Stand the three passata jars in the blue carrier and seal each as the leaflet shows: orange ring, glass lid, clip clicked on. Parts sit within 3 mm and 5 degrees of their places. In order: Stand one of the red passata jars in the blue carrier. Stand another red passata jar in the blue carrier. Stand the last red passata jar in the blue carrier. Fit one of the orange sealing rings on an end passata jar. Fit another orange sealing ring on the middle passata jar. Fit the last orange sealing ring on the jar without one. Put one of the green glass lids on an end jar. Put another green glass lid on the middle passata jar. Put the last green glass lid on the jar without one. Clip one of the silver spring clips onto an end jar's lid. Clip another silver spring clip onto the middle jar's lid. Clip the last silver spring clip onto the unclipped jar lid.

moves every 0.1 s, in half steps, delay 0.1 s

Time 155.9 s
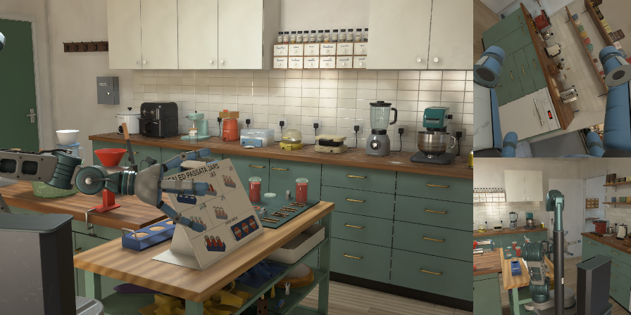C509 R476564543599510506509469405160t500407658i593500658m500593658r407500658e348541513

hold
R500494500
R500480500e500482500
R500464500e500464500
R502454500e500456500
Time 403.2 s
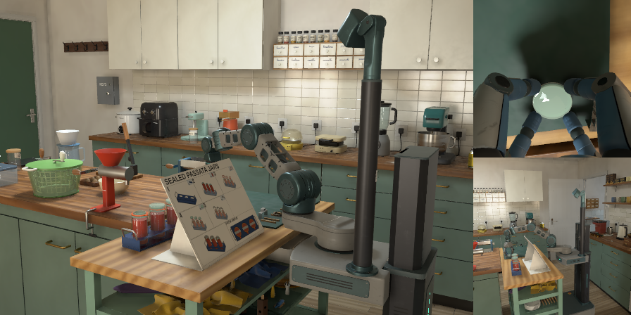C509 R474632753500600500400500492051t500466657i535500657m500536657r465500657e517550697

Rm500493498r507500498
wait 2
R500482500
R500460500
R500430500502500500500
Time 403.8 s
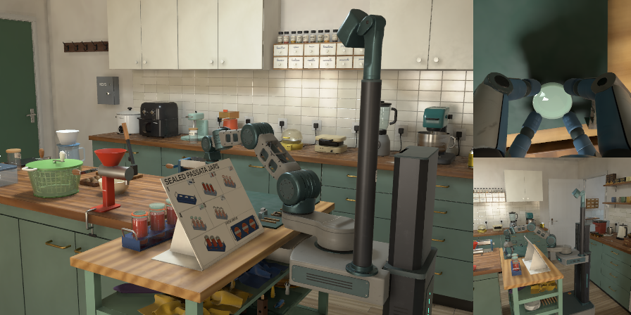C509 R474630753500600500400500492051t500466657i535500657m500536657r465500657e517550697

R501408496505502503500
R501396488514502511500
R500390480523502519500
R501386476526504524500
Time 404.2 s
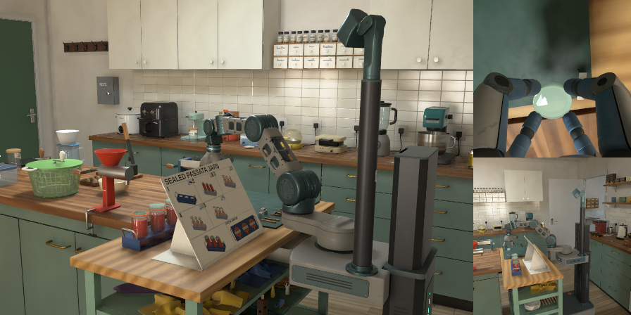C509 R474610751494600508400495493051t500466657i535500657m500536657r465500657e521542692

R499384475524506523500
R499380477517506518500
R499374477512506513500
R499372477510506512500
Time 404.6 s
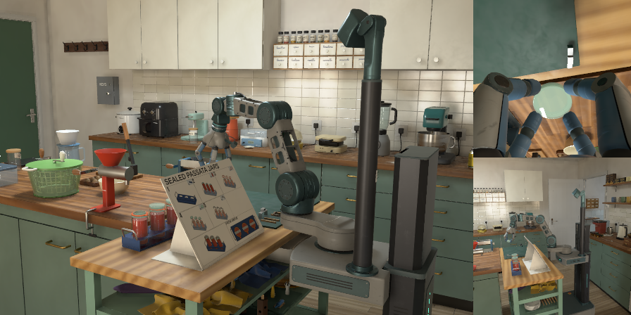C509 R473584747480595524402481495051t500466657i535500657m500536657r465500657e531529677

R497372475508506512500
R498380473511506517500
R498396471515506524500
R500426471520506529500
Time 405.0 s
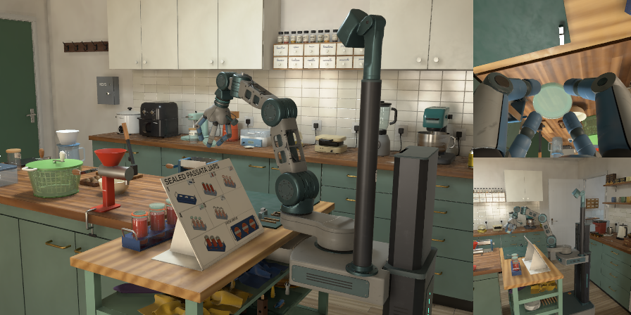C509 R472557742471590533405470498051t500466657i535500657m500536657r465500657e535526671

R502456474522504531500
R500480480519502527500
R501492488513500517500
R499498494507500508500
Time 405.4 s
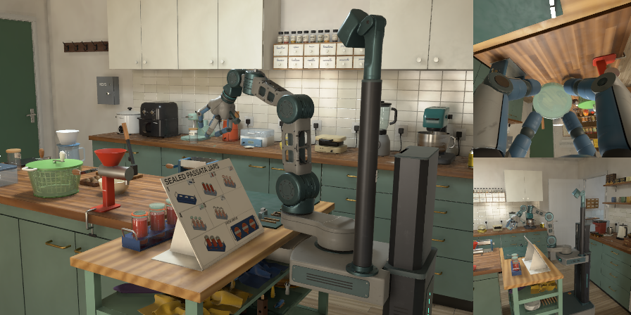C509 R472548737455576546413452494051t500466657i535500657m500536657r465500657e547522658

hold
hold
hold
B497500500
